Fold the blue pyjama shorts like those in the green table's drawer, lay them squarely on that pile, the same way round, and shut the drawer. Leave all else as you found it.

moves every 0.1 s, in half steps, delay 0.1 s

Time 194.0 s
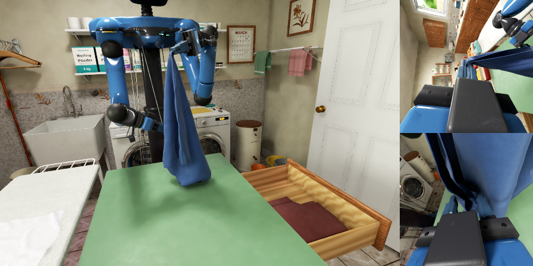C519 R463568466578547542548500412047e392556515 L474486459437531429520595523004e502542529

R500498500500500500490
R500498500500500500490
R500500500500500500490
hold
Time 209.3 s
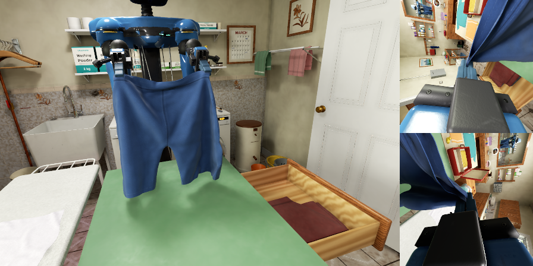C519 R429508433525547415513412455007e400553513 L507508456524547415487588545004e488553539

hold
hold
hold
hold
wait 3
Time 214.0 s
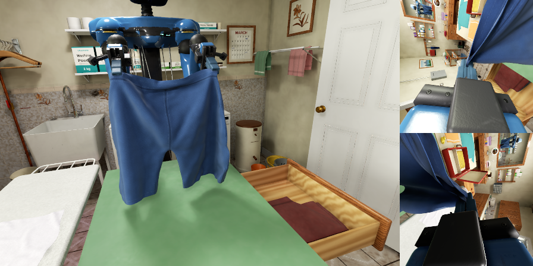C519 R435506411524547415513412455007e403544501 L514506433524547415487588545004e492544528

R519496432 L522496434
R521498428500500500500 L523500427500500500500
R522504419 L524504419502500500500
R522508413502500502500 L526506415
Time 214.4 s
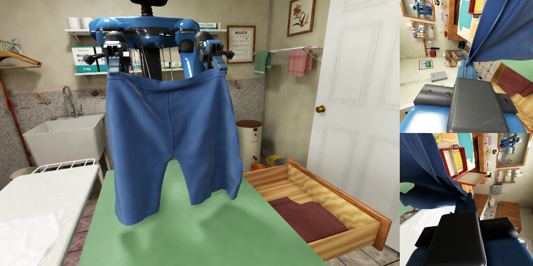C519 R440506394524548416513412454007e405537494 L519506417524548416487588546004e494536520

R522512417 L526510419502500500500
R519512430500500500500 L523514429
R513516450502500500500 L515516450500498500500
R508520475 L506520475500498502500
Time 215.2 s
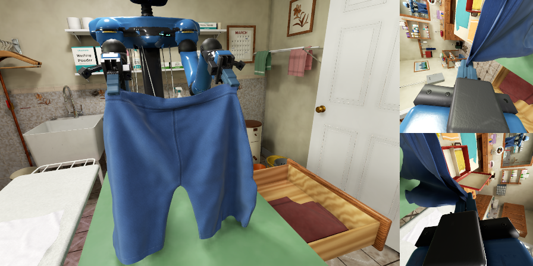C519 R443521381523552418514414450007e404534491 L523520404524552418486586550004e495533518

R486566546502500502500 L486568546
R486560544504500500500 L488562543502500502500
R486558546504500500500 L488558543502500502500
R486556546 L488554545504500502500
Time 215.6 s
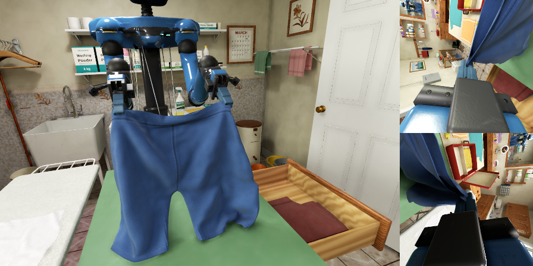C519 R440535391523554419515416448007e401545502 L520535414524553419485585551004e493545529

R487554548502500502500 L487552550
R485552550502500502500 L485552550502500500500
R485550552502500502500 L485552552502500500500
R485550550 L487550552502500502500
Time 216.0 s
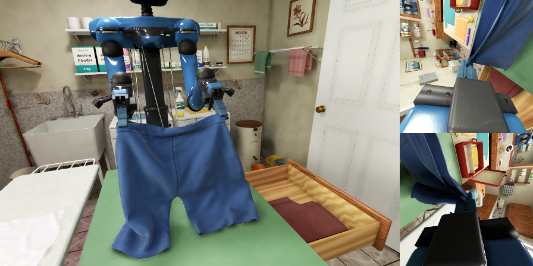C519 R437547402523555420516417447007e397554513 L517547425523555420485583553004e490553540

R485552550502500500500 L487552550502500502500
R485552550504500500500 L485554550504500500500
R487552550 L485552550
R487552548502500502500 L487552548502500502500
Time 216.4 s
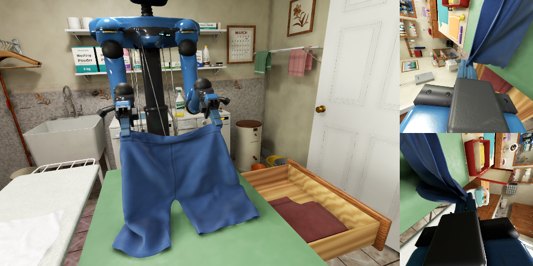C519 R434559413523557421515418445007e392561525 L514559436523557421485582555004e487560553

R487554548504500502500 L487554548502500502500
R487554548 L487554548502500502500
R487554550502500502500 L487554548
R487554550 L487554548502500500500
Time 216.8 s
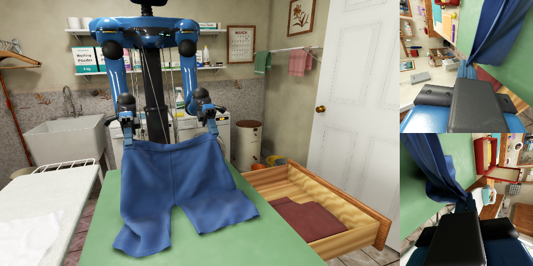C519 R431571424522559422517419444007e387565537 L511571447522559422484581556004e485564566

R485552548502500500500 L487554548504500500500
R485552548504498500500 L487552548
R487554548 L487552550502500502500
R487554548502500502500 L487554550
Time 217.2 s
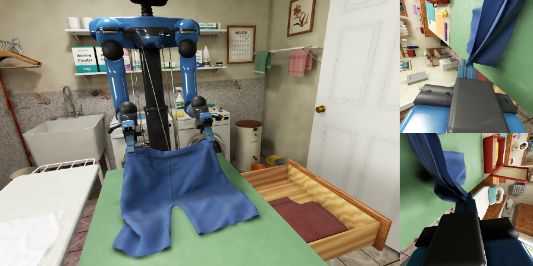C519 R428582433523560423517420442007e383566546 L508582456522560423484580558004e483566576

R487552550 L487552550502500500500
R487552550502500500500 L487552550
R485552550504500500500 L485552550502500502500
R485552550 L485552550504500502500
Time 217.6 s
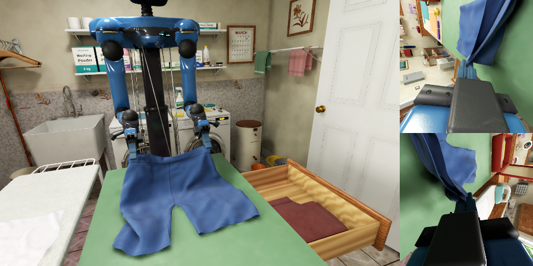C519 R425595445522562425517422440007e376567561 L505595468522562424483579559004e481567591

R485550550502500502500 L485552550
R485550550 L485552552
R485550552502500500500 L487550552502500502500
R485550552502500500500 L487550552
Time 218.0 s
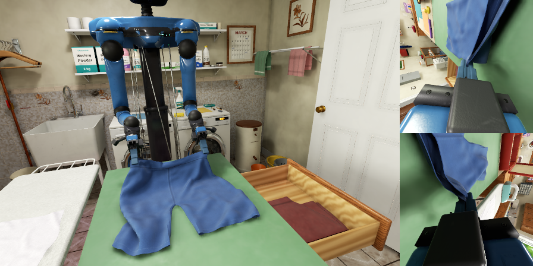C519 R422605455522563425518422440007e372566568 L502605478522563425483578560004e480566600

R485548552 L485548554502500500500
R485548552502500502500 L485548554502500500500
R485546554 L485546554
R485542554 L485544554
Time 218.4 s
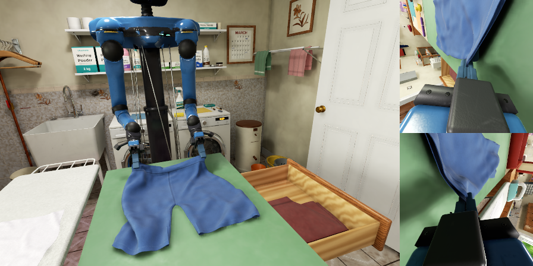C519 R418617468521564426518423438007e364563578 L498617492522564426483577561004e479563613

R486534546 L486534544
R491522533 L491522531
R496512517 L496512517
hold
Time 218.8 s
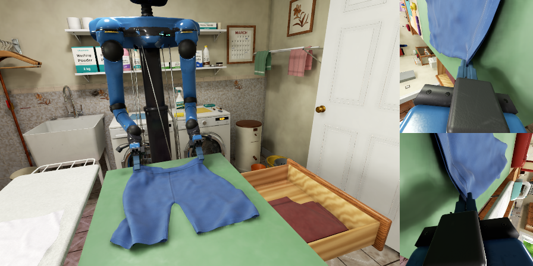C519 R416623476521564426518423438007e360561582 L496623499522564426483577561004e479562618

hold
hold
hold
hold
hold
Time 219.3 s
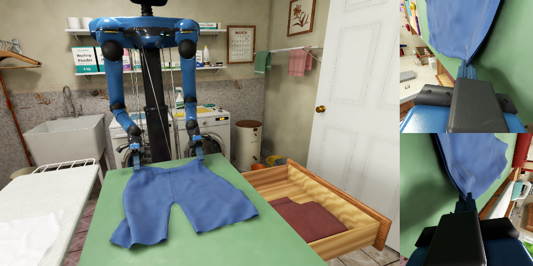C519 R416623476521564426518423438007e360561582 L496623499521564426483577562004e479562618

hold
hold
hold
B492500500
B478500500
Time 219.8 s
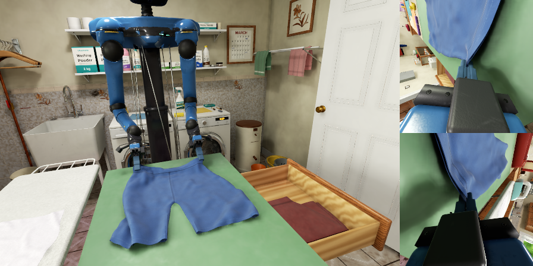C519 R416623476521565427518424438007e360562583 L496623499521564426483577562004e479562619

B464501500
B453501500
B446501500
B446500500
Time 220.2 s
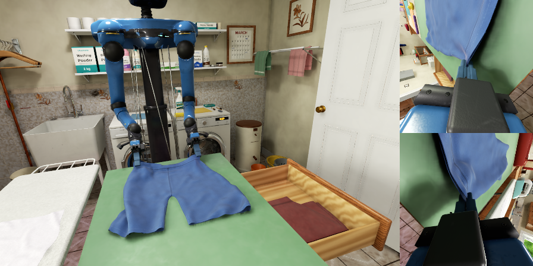C519 R410623496521564426518424438007e355562602 L491623519521564426483577562004e474562638

B453500500
B464500500
B480501500
hold
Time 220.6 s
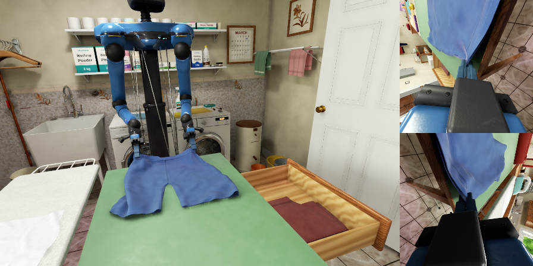C519 R405622512521564426518423439007e350561616 L486622535522563426483577561004e469562652

hold
hold
hold
hold
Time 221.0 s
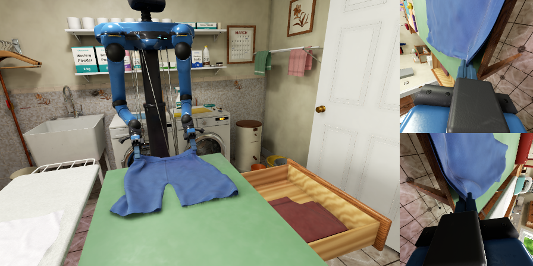C519 R406623510521565427518424438007e350561617 L486623533521564426483577562004e469562654

hold
hold
hold
hold
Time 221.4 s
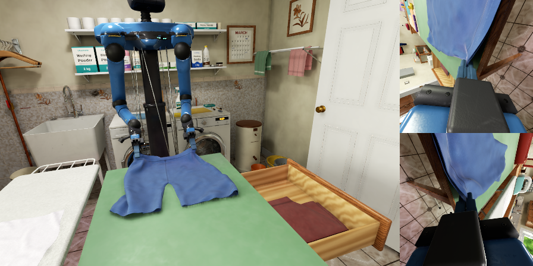C519 R405623511521564426518423438007e350561618 L486623534522564426483577561004e469562654

hold
R500506500 L500506502
R500514502 L500512502
R500522500 L500522500
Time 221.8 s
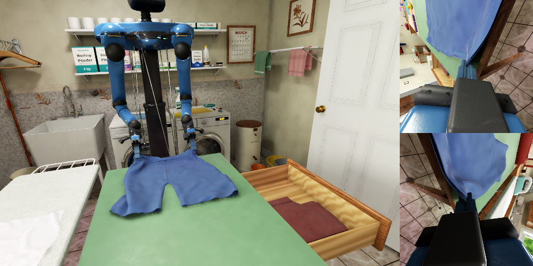C519 R406624511521564426518423438007e350562617 L486624534521564426483577561004e469562653

R500528498 L500530498
R500526498 L500526498
R502520498 L500518498
hold
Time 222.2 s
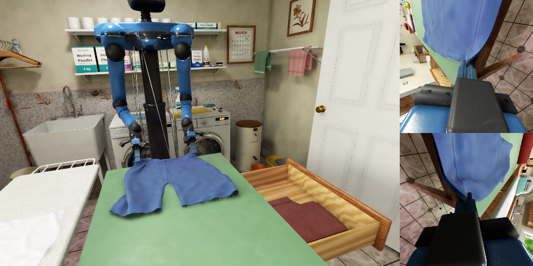C519 R406630511521564426518423438007e352562615 L486630534521564426483577562004e469563651

L500502500
hold
hold
R500500500500500500515 L500500500500500500518
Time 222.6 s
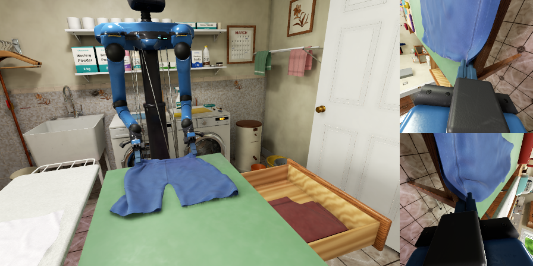C519 R406630511521564426518423438007e352562615 L486630534521564426483577561004e469563651

hold
hold
L500500500
hold
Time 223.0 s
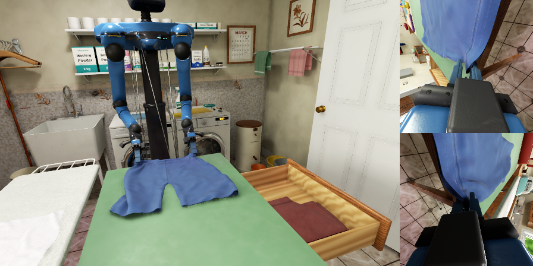C519 R406630511521564426518423438022e352562615 L486630534521564426483577561022e469563651

hold
hold
R500500500
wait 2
R492496523 L494496521
R483492548 L484492546
R478488566 L478488564
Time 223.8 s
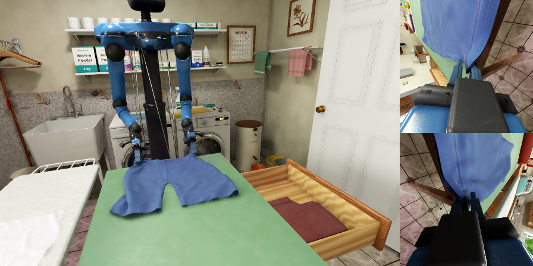C519 R405630512521564426518423438022e350562617 L486630535521564426483577562022e469562653

R477482569500502498504 L477482571500498500503
R482478544504508496500 L483478552501490506500
R491474513509516491507 L489474527503482512507
R494470497513522489500 L491470513506478516500
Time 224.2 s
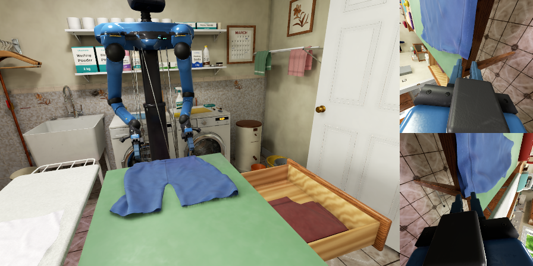C519 R400625526519565427514424436022e339557623 L481625550523565428477576561022e477557665

R491466493513526489511 L491468507506476518505
R489460493513526491500 L487464507506474518500
R489456495513524489503 L485460508506474516504
R487456495513524489500 L482460506506476516500
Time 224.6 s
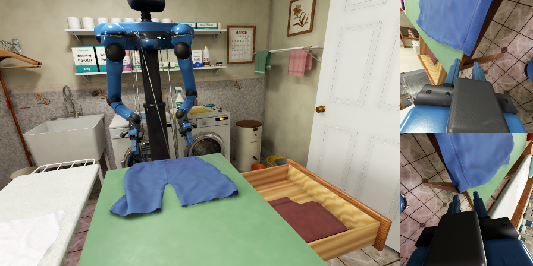C519 R398619524512571430497430429033e339557623 L479619551527570434459570558032e481556665

R487458495513524489504 L480464504506476518503
R491462493513524489500 L480468502506476518500
R491466491513524489503 L482474502506476516503
R493468491513524489500 L482482502508476515500
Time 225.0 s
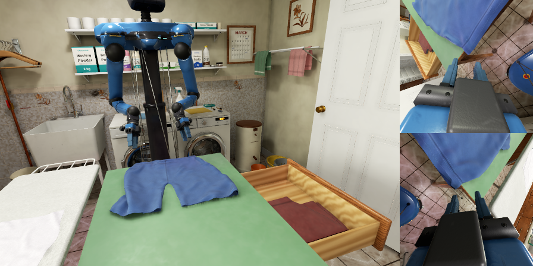C519 R396609524507577436477439424040e342558623 L475611553529577443440561551039e485558661

R495470490513524489503 L480488502506476518504
R497472488513524489500 L478488504506474516500
R498474484511524489504 L476488504506474516503
R502476480511524489500 L478490504506476518500
